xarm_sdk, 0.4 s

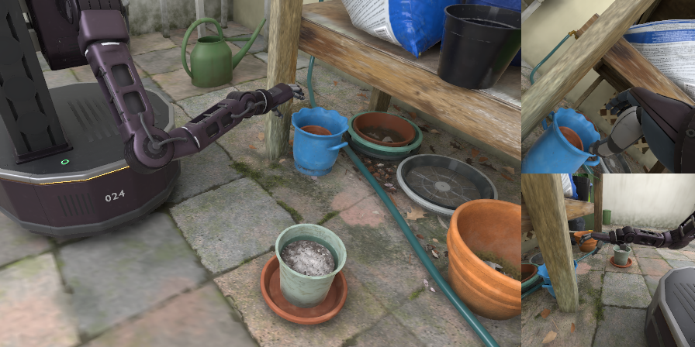R 515 -276 282, 65 10 -75, 74 11 66, 60, tips 13 3 105, 18 76 106, 3 76 105, -11 76 102, -23 76 91. Camera -112 -1025 789, 46 64 -62, 83 -56 4
arm.set_servo_cartesian([514.6, -276.4, 281.8, 138.8, -0.2, 98.4])
arm.set_gripper_position(635)
arm.move_thumb(12.6, 2.9, 104.7)
arm.move_index(18.0, 75.6, 105.5)
arm.move_middle(3.1, 75.7, 105.3)
arm.move_ring(-10.5, 76.1, 101.9)
arm.move_little(-22.8, 75.6, 91.5)

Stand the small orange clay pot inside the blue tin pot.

arm.set_servo_cartesian([488.4, -280.1, 291.1, 132.1, 0.1, 98.4])
arm.set_gripper_position(629)
arm.move_thumb(12.7, 3.4, 104.6)
arm.move_index(18.0, 75.8, 105.5)
arm.move_middle(3.4, 75.1, 105.4)
arm.move_ring(-10.5, 76.0, 101.8)
arm.move_little(-23.6, 76.8, 91.2)
